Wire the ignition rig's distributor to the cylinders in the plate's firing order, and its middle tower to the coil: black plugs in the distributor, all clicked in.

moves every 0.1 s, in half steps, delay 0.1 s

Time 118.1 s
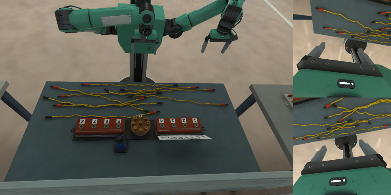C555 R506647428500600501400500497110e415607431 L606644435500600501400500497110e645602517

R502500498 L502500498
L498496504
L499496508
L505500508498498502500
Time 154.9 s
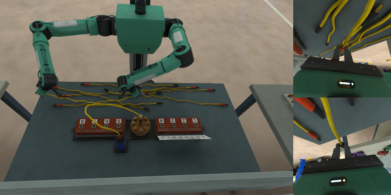C555 R340721407443581515475500403015e341656486 L511721412555580521464500593015e562637419

R538440503487500453500 L522444502483500545500e618464527
R554448502487500453500 L530452502483500547500
R572456501487502453500 L538458503483498547500
R588462498487504453500 L546464499481496545500
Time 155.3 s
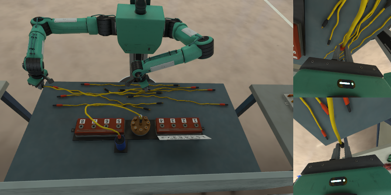C555 R348707407474596506475500403015e339656495 L515708412524597509463500593015e589628426

R603468493488506451500 L555470494481494545500
R611474488487508453500 L559476490481492545500
R616482482485510453500 L559482484481488545500e626538581
R618488478483514453500 L560488480481486543500e614542586
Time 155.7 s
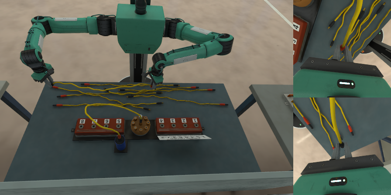C555 R369700406510599497471500404015e339656497 L526701411490599495459501591015e620632439

R618492474483518455500 L558492476479484541500
R618496470483520457500 L556494472477482538500
R621498469483520463500 L556498470477480536500
R621500467482522467500 L556500468480480533500
